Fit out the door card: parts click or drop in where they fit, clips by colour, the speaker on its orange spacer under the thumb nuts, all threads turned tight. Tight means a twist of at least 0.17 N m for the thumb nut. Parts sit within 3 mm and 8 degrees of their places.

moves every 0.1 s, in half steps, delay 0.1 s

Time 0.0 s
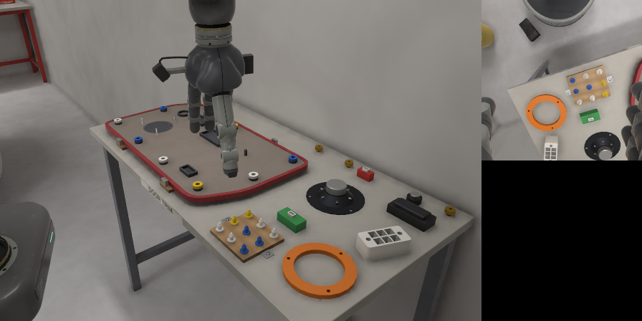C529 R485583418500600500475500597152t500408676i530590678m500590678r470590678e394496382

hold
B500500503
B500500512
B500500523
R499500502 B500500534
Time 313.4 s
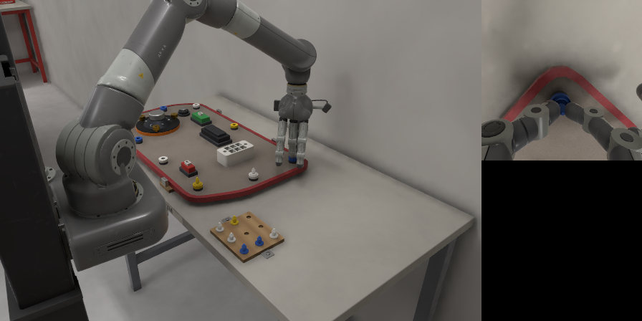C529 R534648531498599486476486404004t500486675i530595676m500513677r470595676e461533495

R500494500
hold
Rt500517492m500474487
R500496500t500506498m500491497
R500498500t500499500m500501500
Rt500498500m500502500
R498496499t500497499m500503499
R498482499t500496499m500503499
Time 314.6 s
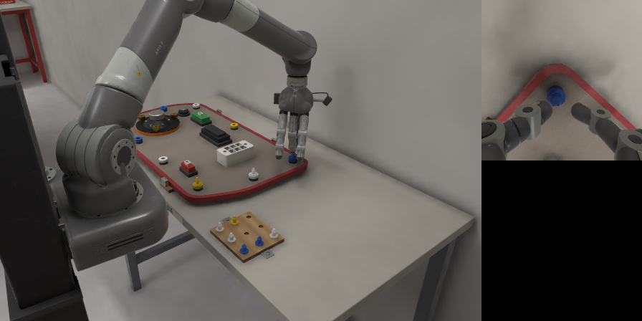C529 R534641529498599486477486404026t500475675i530606671m500524678r470606671e459529492

R477488407502494501500i500511491r500513490
R475500394500494500500r500510492
R475504394500494500500i500504496
R474506396500494500500i500502498
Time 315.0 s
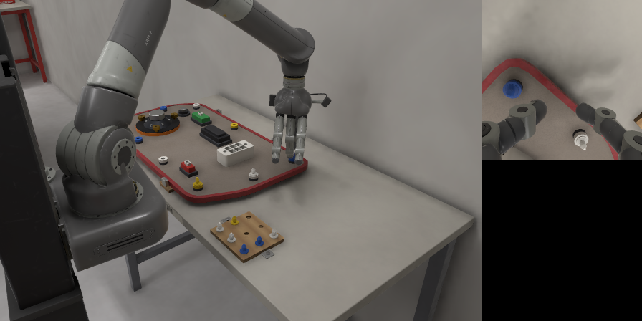C529 R529637510499599488481488403034t500470676i530622659m500527678r470622659e454518481

R475508394500494500500
R474508396499494502500
R476508397499494502500i500501500
R477510395500494500500
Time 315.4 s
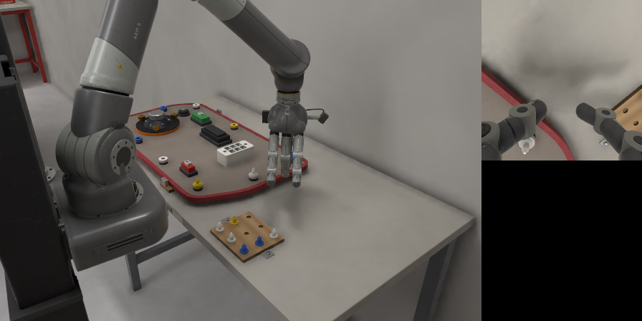C529 R523639487499599489486489402034t500470676i530624657m500527678r470624657e451509469

R474510396500494500500
R474510396500496500500
R477514399499496502500
R479518412499494502500
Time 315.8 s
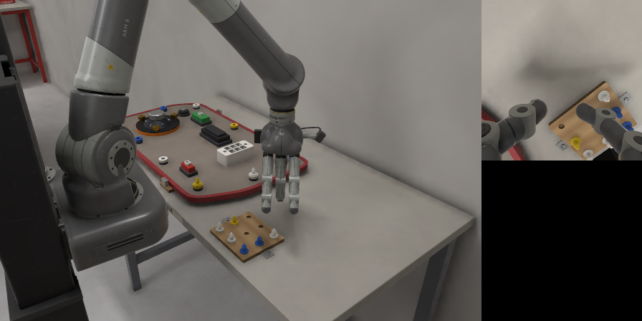C529 R518641463500599490490490401034t500470676i530625657m500527678r470624657e449503456

R482520426500496500500
R488522449500498500500
R493522471
R498514487
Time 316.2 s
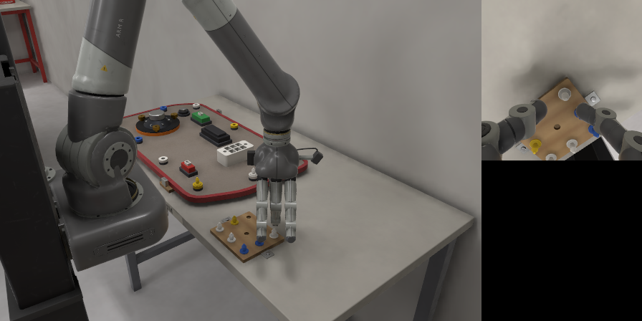C529 R514646447500600491494491401034t500470676i530625657m500528678r470624657e450502451

hold
hold
hold
R500510500t500504500m500496500
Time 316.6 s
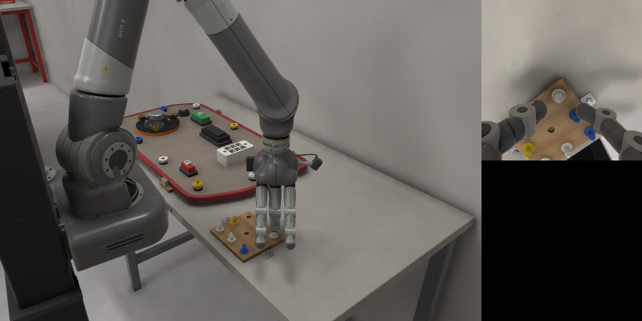C529 R513647445500600490494490401034t500470676i530625657m500528678r470624657e451502451

R498522499m500495500
R498526499t500504500
R500522500t500504500m500495500
R500518500t500504500m500495500
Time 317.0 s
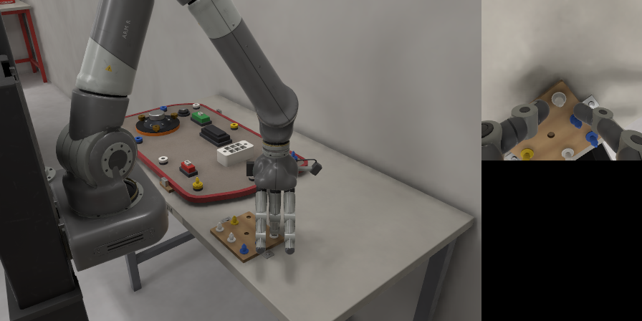C529 R513651445499600490494490401027t500474676i530625657m500523678r470624657e454504453

R500514500t500504500m500495500
R500510500t500504500m500495500
R500506500t500504500m500495500
Rt500504500m500495500
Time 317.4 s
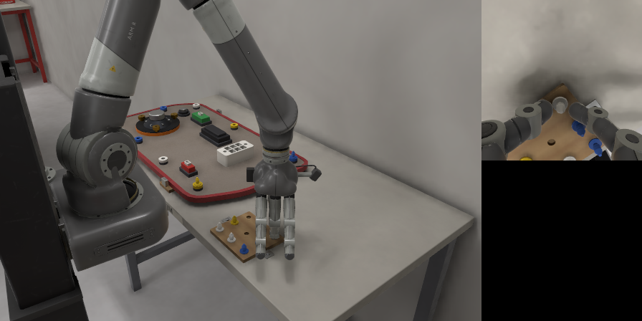C529 R513655445499600490494490401017t500478675i530625657m500518678r470624657e457505455

Rt500504500m500495500
Rt500504500m500495500
Rt500504500m500495500
Rt500502499m500496498
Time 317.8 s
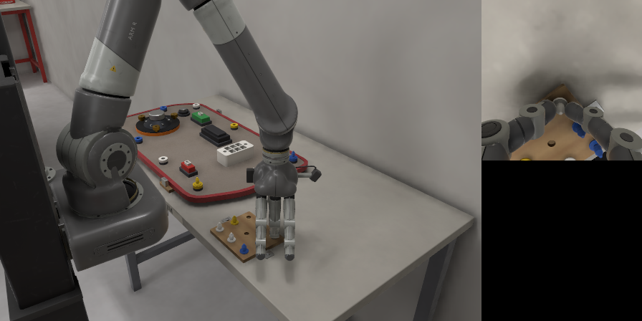C529 R513655445500600490494490401008t500482676i530625657m500513678r470624657e457505455

Rt500505498i500496503m500490495r500496503
Rt500509496i500492507m500484492r500493506
R500498500i500490508r500493506
R500484500t500510496i500492506r500492506
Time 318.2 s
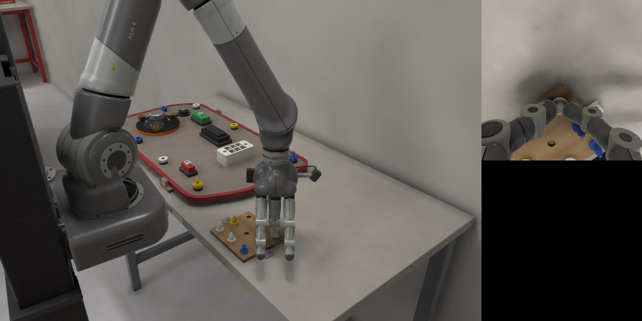C529 R513655445500600490494490401006t500482676i530619662m500511678r470621660e457505455

R497468501i500493505r500492506
R491450508500498500500i500493505r500492506
R482438520i500493504r500492505
R463440541499496502500r500492505
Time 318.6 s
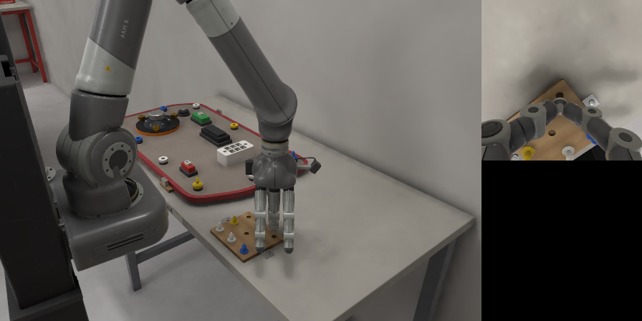C529 R512648446500600490494490401005t500483675i530610669m500511677r470612667e451502451

R444448558499492502500
R434464571499492502500i500495503r500493504
R430480575499492502500i500493503
R428494579499490502500
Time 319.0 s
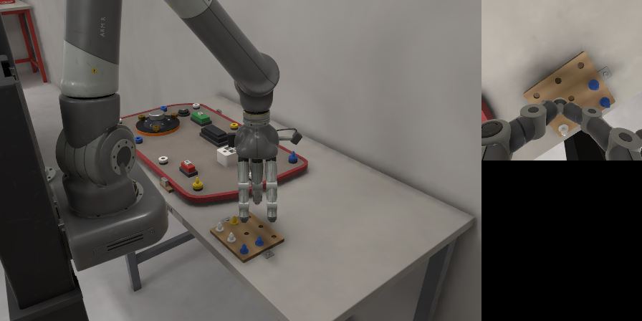C529 R501637458500600490499490400005t500483675i530604672m500511677r470604672e437497439

R427498580500490500500
R426500578502492501500i500496502r500498501
R426500578501492503500
R428500579501490503500
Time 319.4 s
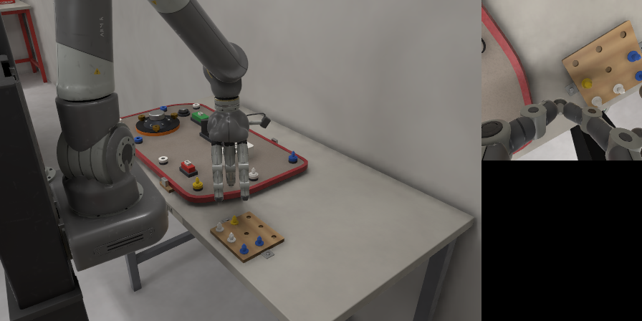C529 R485636475502599490506490401005t500483675i530597675m500511677r470600675e433496437

R427500580502490501500
R425500579502490501500
R426500578501490503500
R428500579502492501500
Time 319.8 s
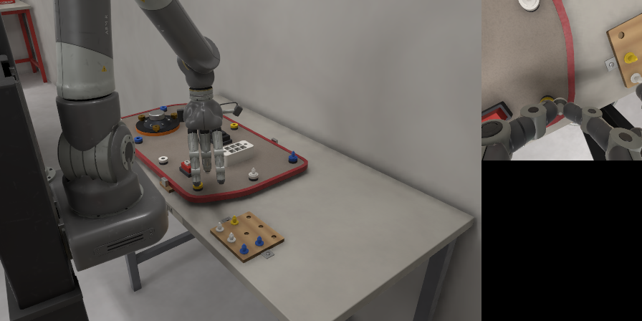C529 R469636493502599489513489401005t500483675i530595676m500511677r470599675e431497442

R428502579502492501500
R428500579502490504500
R428502579502490504500
R428506579502492501500
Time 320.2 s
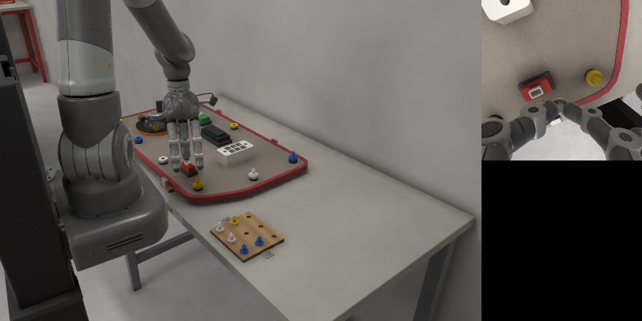C529 R453636510503599489520489403005t500483675i530595676m500511677r470599675e428498451

R430510575502492501500
R439518567502492501500
R451526553502494501500
R471530534502496501500
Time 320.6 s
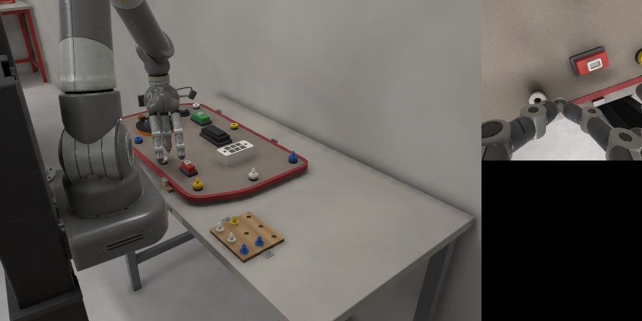C529 R437638527503599490526489404005t500483675i530595676m500511677r470599675e423502463

R485528519
R494516506
R500504500502498501500
hold
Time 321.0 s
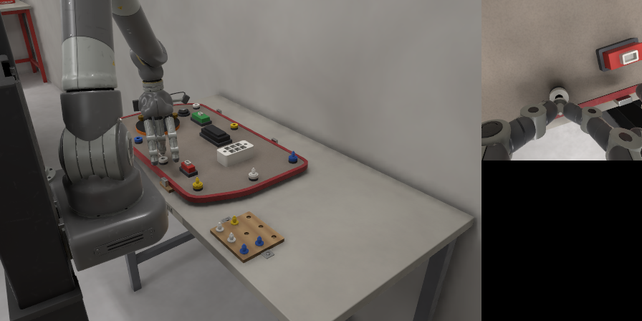C529 R433644532503599490528489405005t500483675i530595676m500511677r470599675e422505470

hold
R501506498506500501500t500512495i500501499m500482492
R503510495511500501500t500519491i500503499m500472485r500500499
R503512495508500502500t500522489i500502499m500468482
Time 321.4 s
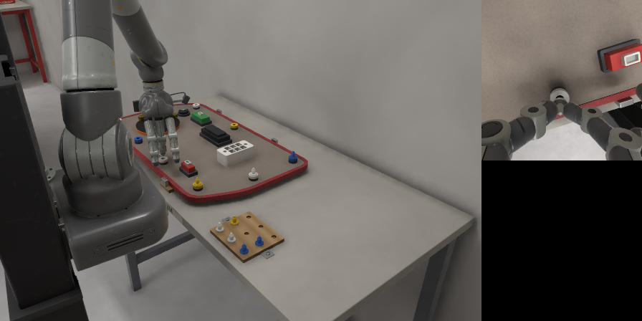C529 R433644532503600492529492405005t500483675i530595676m500511677r470599675e422505469

R501516498i500501500m500467482r500498500
R499520502i500498501r500497501
R500520500t500521490
R501518498r500498501
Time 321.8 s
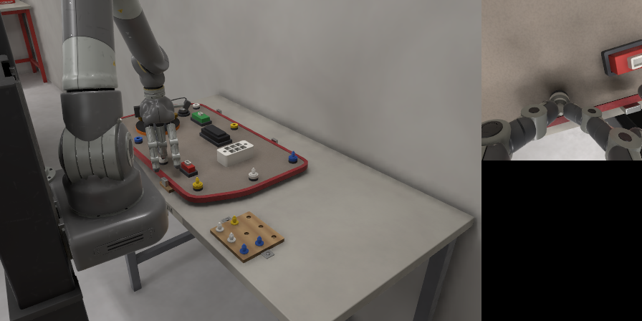C529 R433648532502600495529495404004t500484674i530596676m500511677r470597675e422505469

R501522498
R500522500
R500518500
R501504498
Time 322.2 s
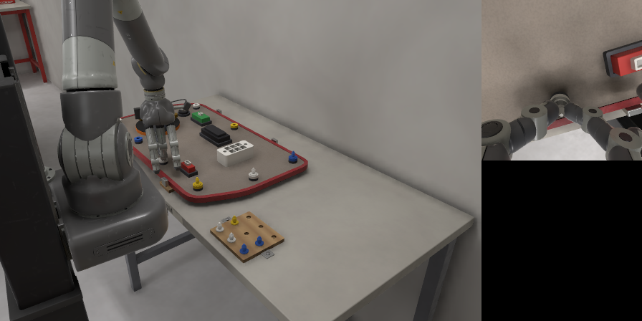C529 R433649532502600496529495404004t500485674i530595676m500512677r470595676e422505470

R501492498
R501492498
hold
R500494500
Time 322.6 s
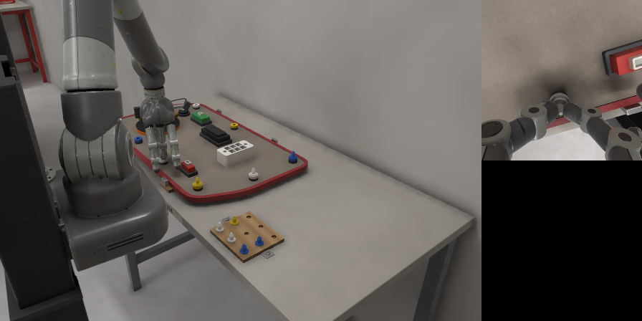C529 R433648532502600495529495404004t500484675i530595676m500511677r470595676e422505469

hold
Rt500517493m500475487
R500496500t500506498m500491496
R500498500t500499500m500501500
Rt500498500m500502500
R501496498t500497500m500503500
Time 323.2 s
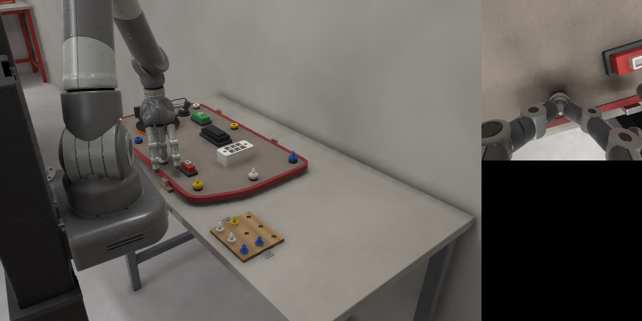C529 R433648532502600495529495404006t500483675i530595676m500512678r470595676e422505469

R501482498t500496499m500503499
R502468497t500487500i500514492m500514500r500514493
R510456490t500489500i500517491r500517491
R522454478t500493501i500517490r500520488
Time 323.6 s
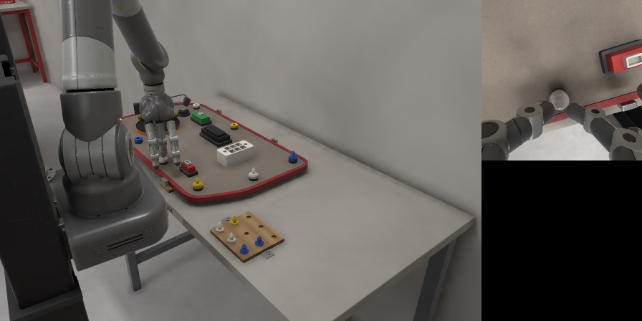C529 R433644531502600496529495404017t500478675i530597675m500517678r470597675e423504466

R544468456i500516489r500517488
R563486437498500499500i500511491r500513490
R571496428i500510492r500508493
R572502426r500504496
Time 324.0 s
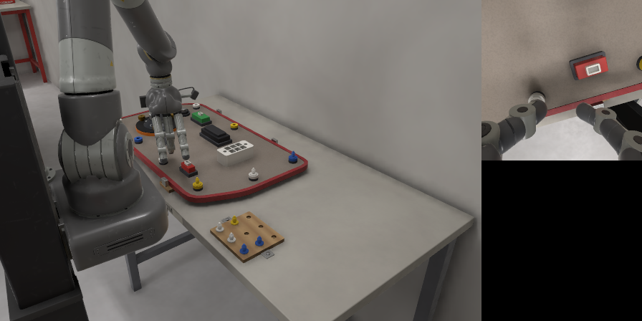C529 R443637522502600496529495404034t500470676i530620661m500528678r470620661e426500455

R570504425497500498500r500502498
R570506425
R569506424
R566506420497500501500i500501499r500501500
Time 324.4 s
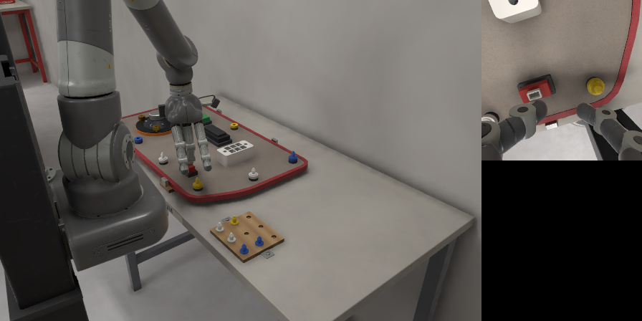C529 R458637505502600495529494404034t500470676i530624658m500528678r470624657e429497446

R564506419496502500500
R564508419
R563506418
R561506417
